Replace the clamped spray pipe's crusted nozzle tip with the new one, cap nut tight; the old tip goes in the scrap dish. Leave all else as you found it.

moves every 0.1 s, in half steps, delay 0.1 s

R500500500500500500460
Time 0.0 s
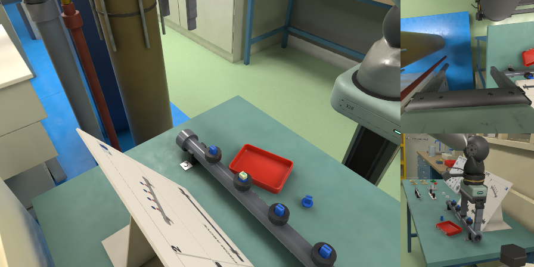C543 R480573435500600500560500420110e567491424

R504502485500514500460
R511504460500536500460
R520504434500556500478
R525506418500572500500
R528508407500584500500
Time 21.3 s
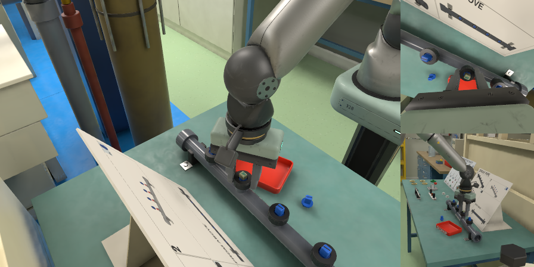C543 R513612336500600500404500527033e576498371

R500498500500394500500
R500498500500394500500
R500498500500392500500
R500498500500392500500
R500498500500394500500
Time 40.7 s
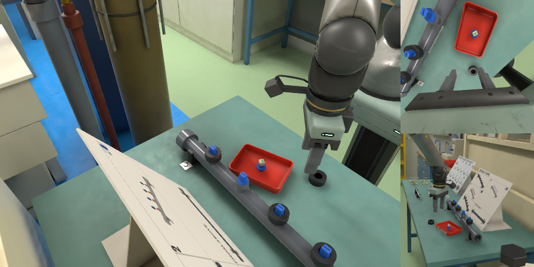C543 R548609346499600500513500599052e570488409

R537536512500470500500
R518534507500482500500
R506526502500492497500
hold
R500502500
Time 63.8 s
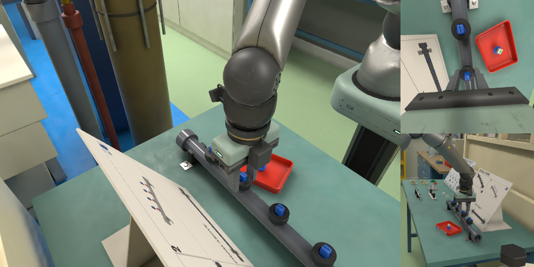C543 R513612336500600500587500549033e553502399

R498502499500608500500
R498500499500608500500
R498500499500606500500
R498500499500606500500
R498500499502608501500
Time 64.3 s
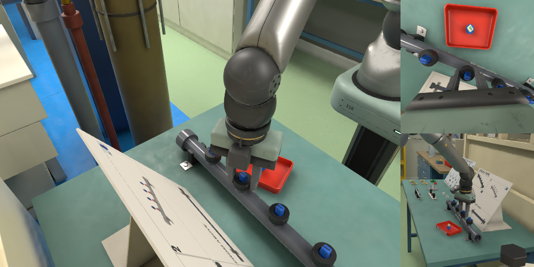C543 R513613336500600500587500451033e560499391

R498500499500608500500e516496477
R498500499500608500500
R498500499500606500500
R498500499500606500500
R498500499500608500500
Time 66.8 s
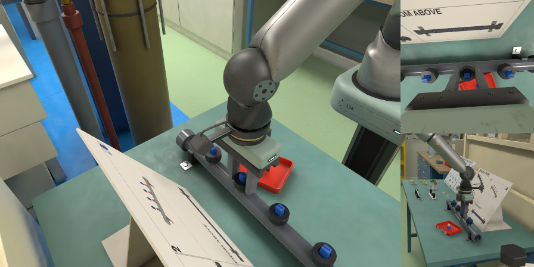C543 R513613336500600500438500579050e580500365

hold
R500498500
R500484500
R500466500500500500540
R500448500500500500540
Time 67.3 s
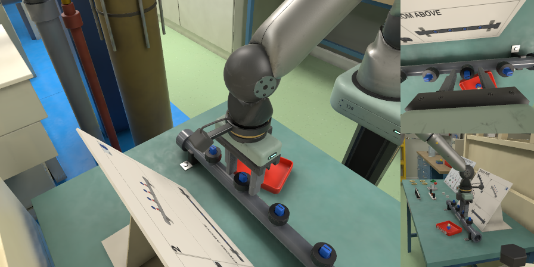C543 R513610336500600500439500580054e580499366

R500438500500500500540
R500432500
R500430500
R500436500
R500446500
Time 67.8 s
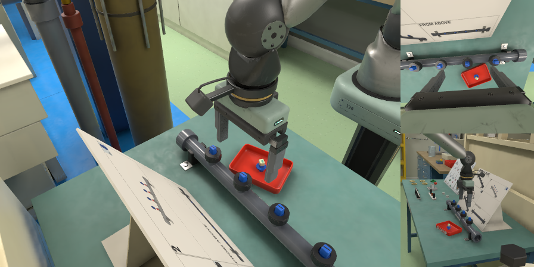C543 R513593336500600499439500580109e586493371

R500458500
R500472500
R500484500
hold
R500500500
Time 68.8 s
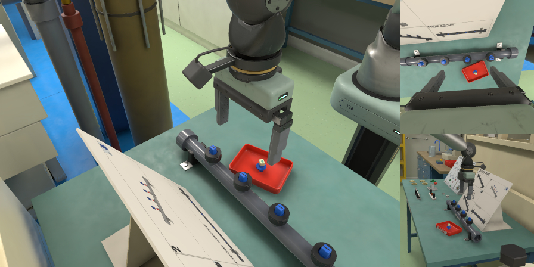C543 R513584336500600500439500580109e588491374

hold
hold
hold
hold
hold
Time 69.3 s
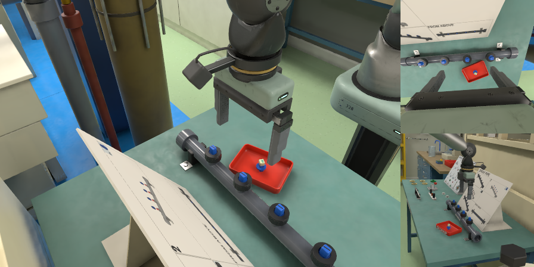C543 R513584336500600500439500580109e588491374

done
